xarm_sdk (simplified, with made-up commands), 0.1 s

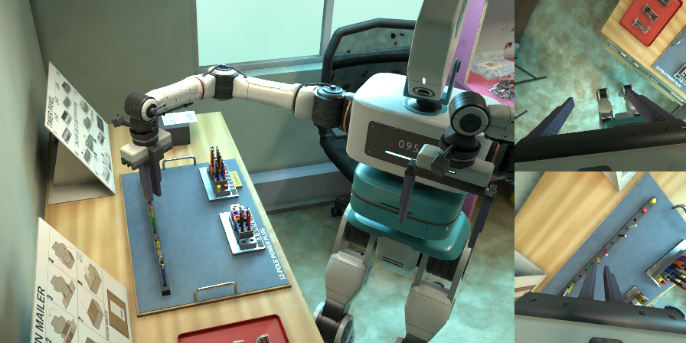R 390 -576 136, -1 2 -100, -99 15 1, 17. L 350 130 314, 0 0 -100, 0 -100 0, 128. Base. Camera 1253 233 1035, -71 -40 -58, -51 86 2
right.set_servo_cartesian([389.6, -576.3, 135.6, 179.3, 0.8, -98.8])
right.set_gripper_position(110)
left.set_servo_cartesian([349.8, 129.6, 314.0, 179.9, -0.1, 0.1])
left.set_gripper_position(850)
base.move(0.0, 0.0, 0.0)

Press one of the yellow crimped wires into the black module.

right.set_servo_cartesian([394.3, -587.5, 121.6, 180.0, 0.1, -98.9])
left.set_servo_cartesian([349.6, 129.7, 314.0, 179.9, 0.0, 0.1])
base.move(-0.2, 0.0, 0.0)
